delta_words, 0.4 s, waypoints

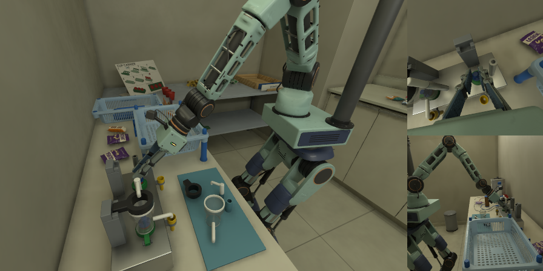R -189 378 441, -65 73 -20, -29 0 96, 20. Base. Camera 509, 1 49 87, 100 -3 0

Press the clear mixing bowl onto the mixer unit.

R right 23 up 19 away 2 tipaway 0 open 40 B500500500
